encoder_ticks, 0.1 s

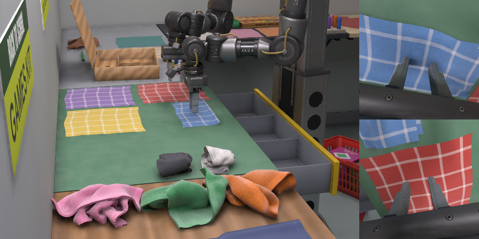R joints -2 10 -38 111 19 -102 -57, 342 -135 877, 5 -1 -100, 97 -22 5, 33. L joints 3 0 -42 92 25 -94 4, 358 62 822, 0 0 -100, -22 -98 0, 36. Torso joints 932. Base. Camera 1100 1709 1437, -36 -87 -34, -92 39 -1
2023,2158,1619,3314,2264,883,1394,33,2077,2048,1572,3094,2334,976,2094,36,932,0,0,2048

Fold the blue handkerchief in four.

2023,2158,1619,3314,2264,883,1394,33,2074,2044,1579,3082,2331,989,2089,36,932,0,0,2048
